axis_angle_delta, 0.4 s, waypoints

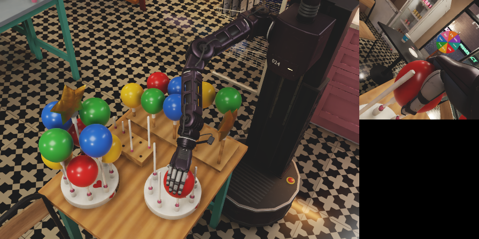R 713 -9 213, 35 10 -93, 81 46 36, 81, tips 13 -14 101, 19 96 101, 3 92 105, -11 91 102, -24 85 87. Base. Camera 1220 364 1204, -53 -41 -74, -65 76 4

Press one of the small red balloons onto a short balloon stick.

position: 0.0 0.1 -0.4; gripper: 8.0; thumb: 0.0 -0.1 0.0; index: 0.0 0.0 -0.1; middle: 0.0 0.1 -0.1; ring: 0.0 0.1 -0.1; little: 0.0 0.1 0.0
